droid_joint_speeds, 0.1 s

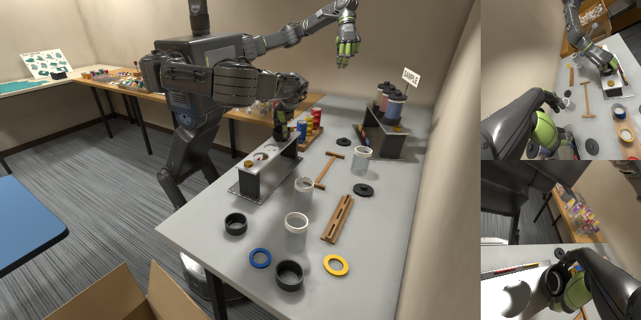R joints 93 12 -104 104 118 -50 -57, 294 94 165, 4 3 -100, -69 72 -1, 61, tips 15 7 124, 24 83 125, 6 83 125, -10 42 56, -22 42 51. L joints 105 82 -80 98 121 -86 -40, 401 372 367, 1 -1 -100, -47 88 -1, 46, tips 15 -16 124, 24 -77 126, 6 -77 125, -10 -41 66, -22 -39 60. Torso joints 465. Base. Camera 683 -686 573, -52 67 -53, 81 58 -6

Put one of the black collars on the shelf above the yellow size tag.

[0.06, 0.04, 0.02, 0.11, -0.08, 0.10, 0.06, 0.52, 0.000, 0.000, 0.000, 0.000, 0.000, 0.000, 0.000, 0.000, 0.000, 0.000, 0.000, 0.000, 0.000, 0.000, 0.000, 0.00, -0.05, 0.14, -0.07, 0.01, -0.13, 0.06, 0.51, 0.000, 0.000, 0.000, 0.000, 0.000, 0.000, 0.000, 0.000, 0.000, 0.000, 0.000, 0.000, 0.000, 0.000, 0.000, -0.045, 0.000, 0.000, 0.00]
